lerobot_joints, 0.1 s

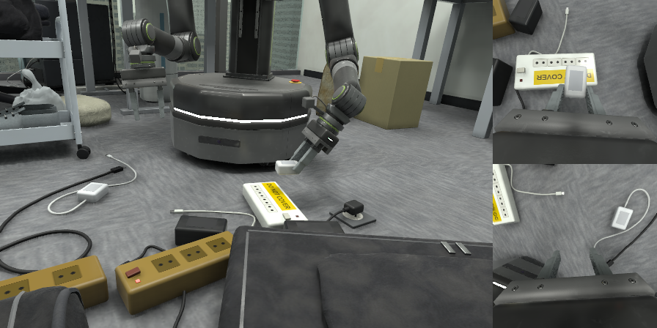R joints 2 -10 101 0 -96 -26, 424 -145 208, 12 16 -98, 44 -89 -10, 54. L joints -3 17 77 54 -67 -85, 396 257 111, 22 -53 -82, -93 -37 0, 39. Torso joints 214. Camera 1262 321 433, -91 -21 -36, -24 97 5
{"right_j1.pos": 1.9, "right_j2.pos": -9.7, "right_j3.pos": 100.7, "right_j4.pos": -0.3, "right_j5.pos": -95.6, "right_j6.pos": -25.5, "right_grip.pos": 50, "left_j1.pos": -3.5, "left_j2.pos": 17.1, "left_j3.pos": 77.2, "left_j4.pos": 53.9, "left_j5.pos": -67.2, "left_j6.pos": -85.1, "left_grip.pos": 35, "t1.pos": 213.7}

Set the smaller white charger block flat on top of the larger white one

{"right_j1.pos": 2.3, "right_j2.pos": -8.1, "right_j3.pos": 98.9, "right_j4.pos": 5.1, "right_j5.pos": -93.2, "right_j6.pos": -32.8, "right_grip.pos": 50, "left_j1.pos": -0.3, "left_j2.pos": 12.4, "left_j3.pos": 75.8, "left_j4.pos": 49.3, "left_j5.pos": -70.4, "left_j6.pos": -87.2, "left_grip.pos": 25, "t1.pos": 213.8}
